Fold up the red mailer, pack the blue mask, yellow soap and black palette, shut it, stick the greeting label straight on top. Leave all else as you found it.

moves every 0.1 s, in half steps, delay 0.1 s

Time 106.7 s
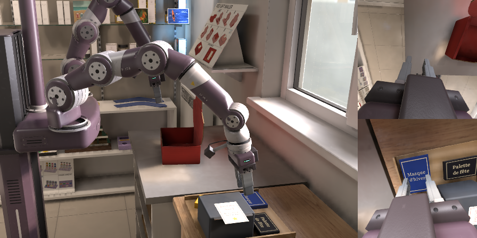C518 R547639499518598504520500402040e482543511 L476611653517599501507500400029e426499638

R500528503
R498520501
R497512500
R497512500
R503512495
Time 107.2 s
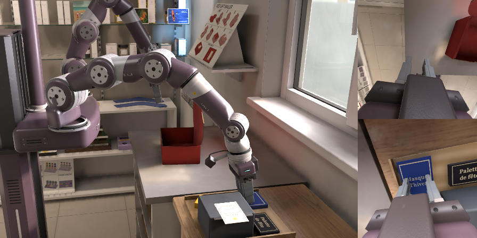C518 R548644499519598504520500402040e483546511 L475611653517598501507500400029e426499638

R511512488
R516512482
R515512483
R508512488
R502506493
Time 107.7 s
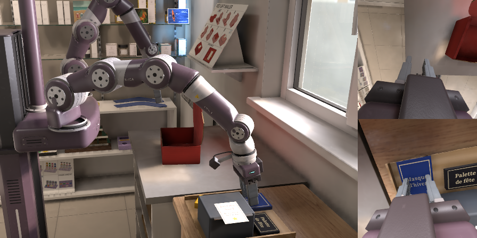C518 R551644497518598505521501402040e484550510 L476611653517598501507500400029e426499638

R499482496
R497458497499500498540
R497460500499500498540
R496480501499500498535
hold
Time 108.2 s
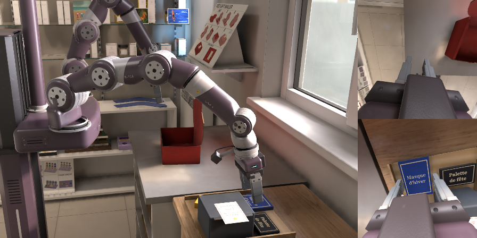C518 R551638496519598504521500402083e483545510 L476611653517599501507500400029e426499637

hold
hold
hold
R496498501
hold
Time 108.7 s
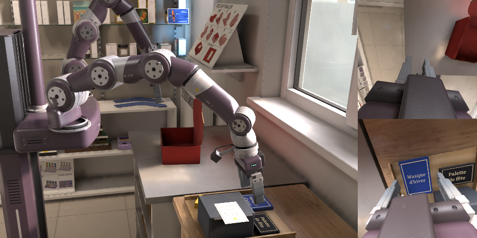C518 R551638496519598504521500402093e483545510 L476611653517599501507500400029e426499637

hold
hold
R498518501
R498538504
R498540504
R498532501500500500500
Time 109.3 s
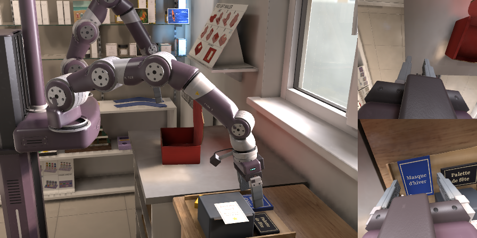C518 R551644497519598504521500402093e484550510 L476611653517599501507500400029e426499638

R497518500
hold
hold
hold
R498500501500500500460
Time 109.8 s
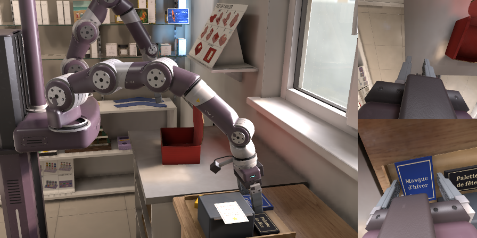C518 R551647497519598505521501402093e484551510 L476611653517599501507500400029e426499638

R498500501500500500460
R497500500497500500460
R497500500497500500490
R497478500499500498490
R497436500500500500490
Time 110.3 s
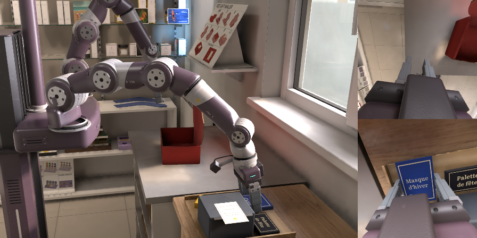C518 R551645497519598504520500402078e484550510 L476611653517599501507500400029e426499638

R494402502
R488394507
R469412522500502500500
R444444542500504500500
R424472556501506502500
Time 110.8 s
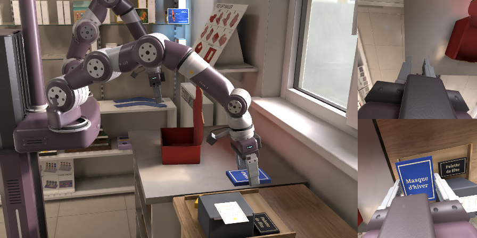C518 R545624501520598503519500402078e476530514 L476611653517599501507500400029e426499637

R415488563501506502500
R415496566501504502500
R416498565501504502500e465446533 Le501502502
R415498563501506502500
R415498563501506502500 L497498500
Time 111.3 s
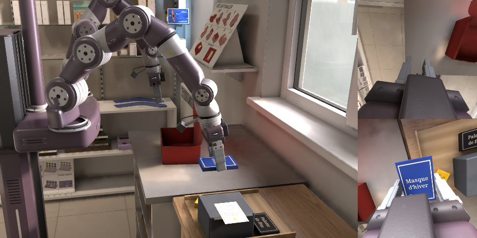C518 R523623518520598502513500401078e465514523 L476611653517599501507500400029e426499638

R413498565501506502500
R413498565501506502500
R420498569501506502500
R430498576
R449498587501502502500
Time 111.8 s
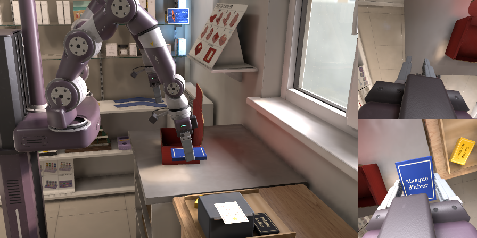C518 R503622534520598501508499400078e456507531 L476611653517599501507500400029e426499637

R468500598
R483498603
R490498606503500500500
R491498607
R493498606
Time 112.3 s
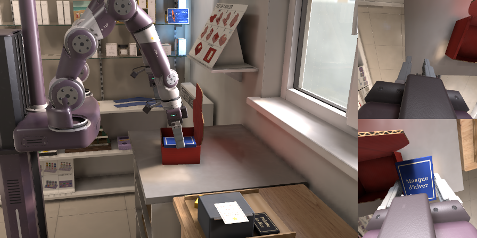C518 R497622560519598500507499400078e452506545 L476611653517599501507500400029e426499637

R493500606503500500500
R494502605
R500508605
R506518603
R506518577
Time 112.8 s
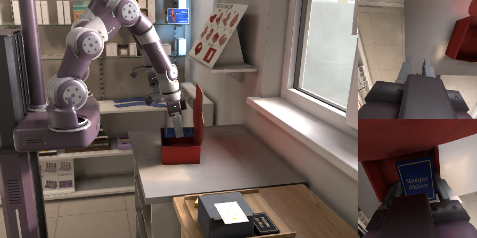C518 R497624588519598500507499400078e452511561 L476611653517598501507500400029e426499637

R503508536
R499500508
hold
R499498498
hold
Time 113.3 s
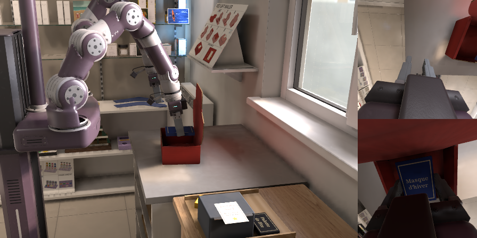C518 R498626595519598501507500400078e453515567 L476611653517598501507500400029e426499637

hold
R502498499 L500498497
hold
L497498497
hold
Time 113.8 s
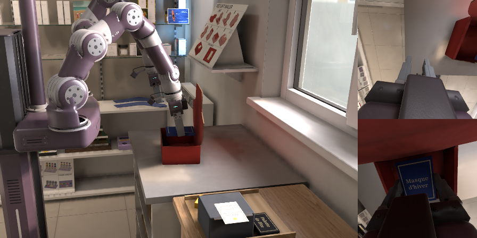C518 R498626595519598501507500400078e453515567 L476611653517599501507500400029e426499637

hold
R497534497
R497572497
R497588497
R499582498
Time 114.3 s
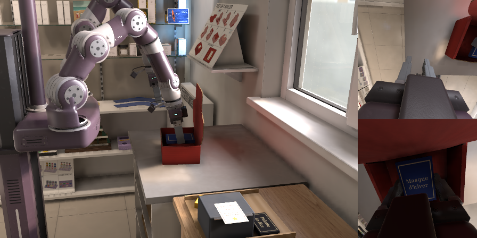C518 R498636595519598501507499400078e456520569 L476611653517598501507500400029e426499637

R499562498
R497538500
R496516498502500499500
R497504497502500499514
hold
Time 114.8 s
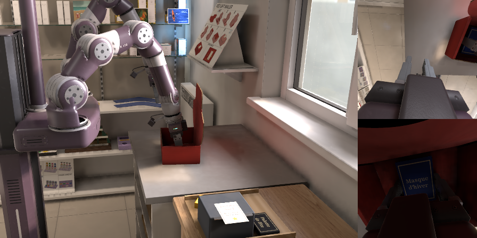C518 R498648595519598501507500400079e461530573 L476611653517598501507500400029e426499637

hold
hold
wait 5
L499496496
hold
hold
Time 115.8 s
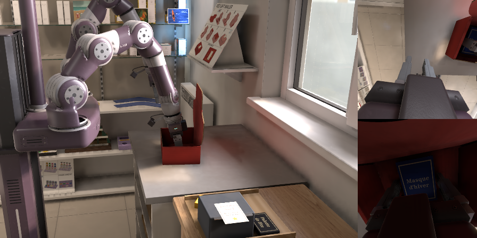C518 R498648595520598501507500400092e461530573 L476611653517598501507500400029e426499637

hold
R497486497
R496462495
R499428496
R499404493
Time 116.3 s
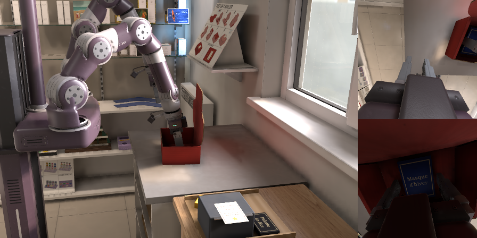C518 R498640595520598502507500400092e458523570 L476611653517599501507500400029e426499637

R496402473
R496418447
R499452419
R500482398
R499496388
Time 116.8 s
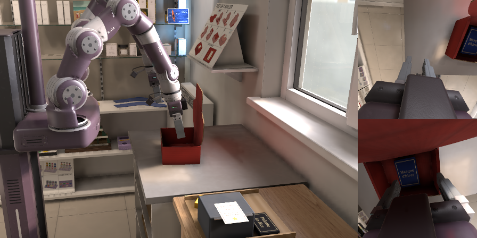C518 R498623579520598503507501400092e452509556 L476611653517599501507500400029e426499637

R499500388
R499500388
R498500386
R500498385496502501500
R503498385496504501495
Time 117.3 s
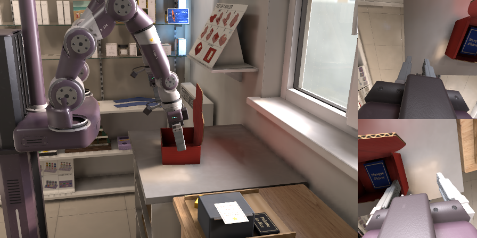C518 R498623549519598502507501400092e453506540 L476611653517599501507500400029e426499637

R512498388498508501500
R525498390498516501492
R537500393497524500500
R545500397497528500491
R549498399497530500500
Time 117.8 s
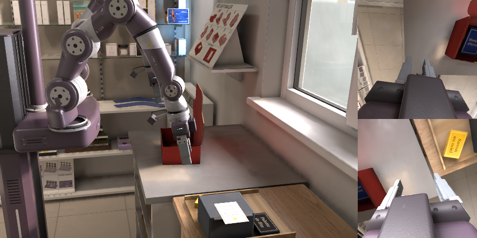C518 R506623521519598500491501400070e457508526 L476611653517598501507500400029e426499637

R549498399497532500489
R549500399497532500500
R546506404497530500500
R535532428499522498500
R522554457499514498500
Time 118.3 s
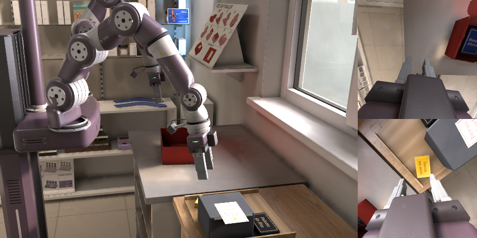C518 R519626497517598495466501406059e465517514 L476611652517598501507500400029e426499637

R509542480 L498500501
hold
hold
hold
hold
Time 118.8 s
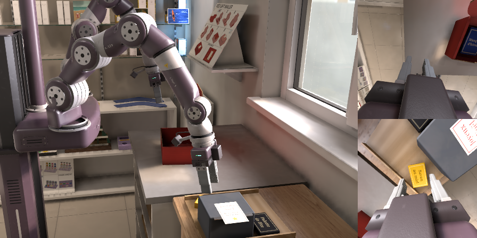C518 R520632494517598494463501407059e468521512 L476611652517599501507500400029e426499637

hold
L498500501
L498500504
hold
hold
L497498500
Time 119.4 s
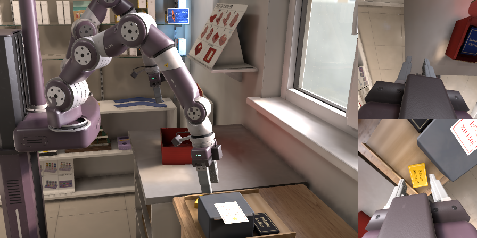C518 R520632494518598494463500407059e468521512 L476611653517599501507500400029e426499637

hold
R497512500
R497538500500498500500
R497552500
R499548498499498498500
R497540500
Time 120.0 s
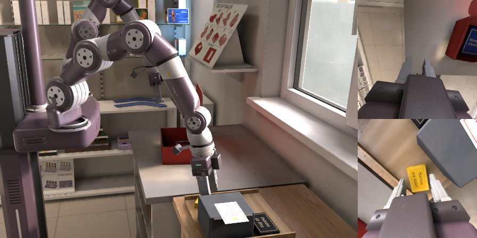C518 R520640494517598494464500407059e471525511 L476611653517599501507500400029e426499637

R497534500
R498524501
hold
R498502501
hold
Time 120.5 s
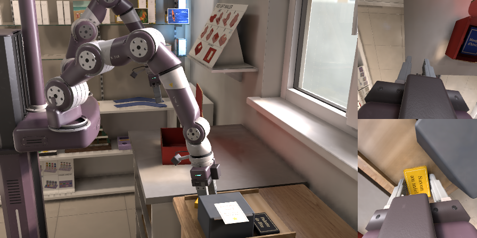C518 R520646494518598493464500407059e474531510 L476611653517598501507500400029e426499637

hold
R497502500500500500460
R497502500500500500460
R497502500500500500490
R497502500500500500490
R497478500500500500490
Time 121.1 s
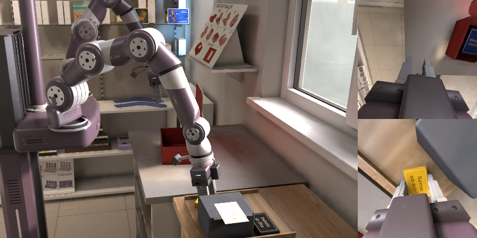C518 R520646494518598494464501407049e474531509 L476611653517599501507500400029e426499637

R497434500
R494400505500498500500
R487394516498496501500
R479414538498490501500
R465450569501480502500
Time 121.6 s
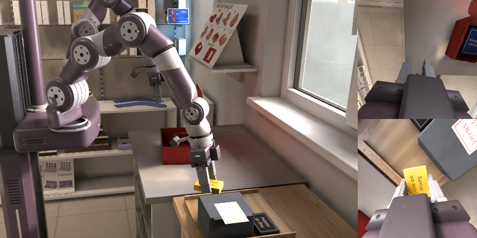C518 R519627496519598493467500406049e464515515 L476611653517599501507500400029e426499637

R456480589501474502500
R450494597501472502500
R448496598501472502500
R447496597503470500500
R451498598503472500500
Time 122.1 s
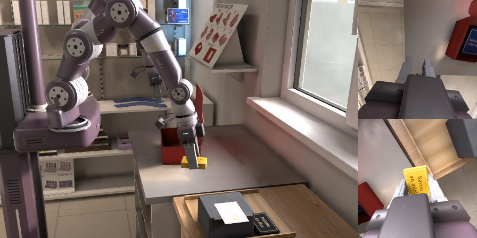C518 R508623517519598497487499401049e457509525 L476611653517599501507500400029e426499637

R456498599501476502500
R465498603501482502500
R477498608503490500500
R485498609503494500500
R491498610
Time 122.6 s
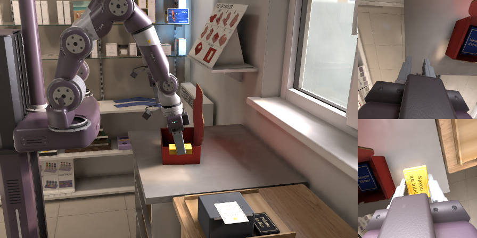C518 R498623547519598501506499400049e452506541 L476611653517599501507500400029e426499637

R492498609
R492498609
R494498610
R494500610
R498508607
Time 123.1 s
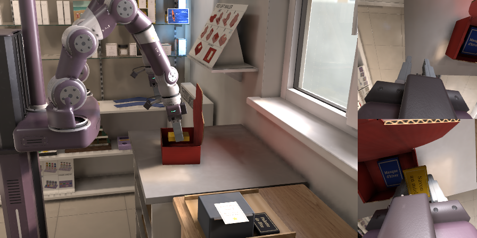C518 R497623576519598500507499400049e451510557 L476611653517599501507500400029e426499637

R506518606
R507518582
R503508539
R499500508
hold
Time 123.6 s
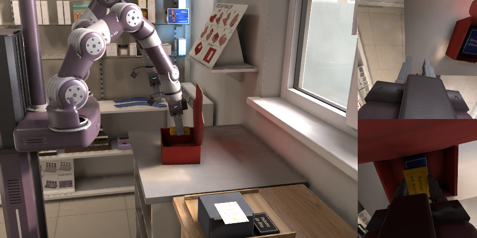C518 R498627595519598501507499400049e453516566 L476611653517599501507500400029e426499637

hold
hold
R500530497
R499562496
R499574496
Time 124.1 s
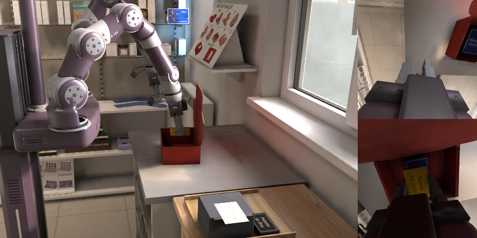C518 R498631595519598501507500400049e456520568 L476611653517598501507500400029e426499637

R499568498
R497550500
R497530500
R496514498
R497504497502500499513
